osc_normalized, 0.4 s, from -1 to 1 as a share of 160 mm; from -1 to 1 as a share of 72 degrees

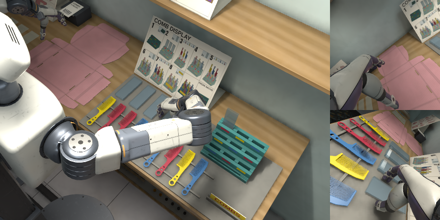R 564 -155 37, -1 0 -100, 1 100 0, 59, tips 15 9 124, 24 83 125, 7 84 126, -10 41 66, -21 39 59. L 468 391 294, 0 0 -100, -100 0 0, 96, tips 15 12 123, 21 -106 124, 4 -106 125, -13 -107 122, -28 -104 102. Camera -146 -618 1272, 48 33 -81, 61 -79 4

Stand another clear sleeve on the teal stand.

[-0.001, -0.001, -0.028, 0.003, -0.008, 0.007, 0.05, 0.001, 0.035, 0.000, 0.000, -0.044, 0.000, 0.000, -0.050, 0.000, 0.000, 0.000, 0.000, 0.000, 0.000, 0.000, 0.000, 0.000, 0.000, 0.000, 0.000, 0.000, -1.00, 0.000, 0.000, 0.000, 0.000, 0.000, 0.000, 0.000, 0.000, 0.000, 0.000, 0.000, 0.000, 0.000, 0.000, 0.000]
